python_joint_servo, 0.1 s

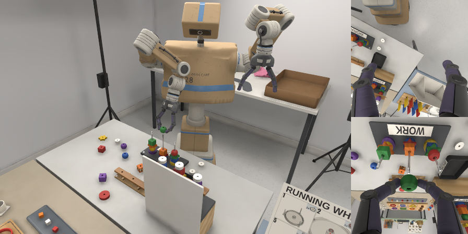R joints 124 -3 -119 124 -71 0 151, 360 -156 990, 38 -22 -90, 51 86 0, 28, tips 0 -24 145, 0 21 146. L joints 154 17 -131 86 -84 58 51, 376 251 1237, 3 0 -100, -1 100 0, 126, tips 0 75 146, 0 -74 147. Torso joints 531. Base. Camera 1358 -2 1630, -87 -8 -49, -10 99 1
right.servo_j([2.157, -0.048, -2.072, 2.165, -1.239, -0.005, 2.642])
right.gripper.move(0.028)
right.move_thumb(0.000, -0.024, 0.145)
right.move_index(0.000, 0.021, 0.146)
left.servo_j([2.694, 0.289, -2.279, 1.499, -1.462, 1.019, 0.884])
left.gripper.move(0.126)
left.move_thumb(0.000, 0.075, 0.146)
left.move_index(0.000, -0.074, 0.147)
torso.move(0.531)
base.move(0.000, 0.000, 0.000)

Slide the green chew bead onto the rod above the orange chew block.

right.servo_j([2.138, -0.054, -2.085, 2.157, -1.237, -0.025, 2.641])
right.gripper.move(0.014)
right.move_thumb(0.000, -0.014, 0.142)
right.move_index(0.000, 0.008, 0.142)
left.servo_j([2.694, 0.288, -2.280, 1.498, -1.462, 1.019, 0.883])
